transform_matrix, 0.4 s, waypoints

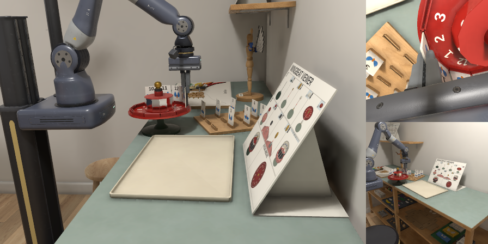R 488 -10 159, -1 0 -100, -100 6 1, 2. Base. Camera 627 -1249 398, -12 95 -28, 99 11 -5
matrix: -0.057 -0.998 -0.006 0.488 -0.998 0.057 -0.003 -0.010 0.004 0.006 -1.000 0.159; gripper: 0.002
base: 0.000 0.000 0.000

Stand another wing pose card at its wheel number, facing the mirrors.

matrix: -0.057 -0.998 -0.005 0.488 -0.998 0.057 -0.003 -0.011 0.003 0.005 -1.000 0.149; gripper: 0.000
